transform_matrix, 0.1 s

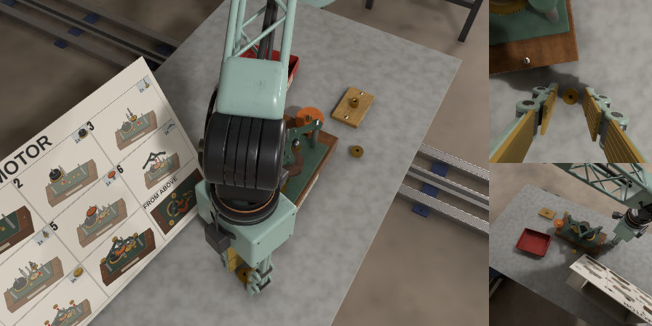R 1005 395 27, 0 0 -100, 29 96 0, 42. Camera 1309 573 834, -50 -30 -81, -51 86 0
matrix: -0.956 0.293 0.000 1.005 0.293 0.956 0.001 0.395 0.001 0.001 -1.000 0.027; gripper: 0.042

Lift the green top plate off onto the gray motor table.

matrix: -0.956 0.293 0.000 1.005 0.293 0.956 0.002 0.395 0.000 0.002 -1.000 0.034
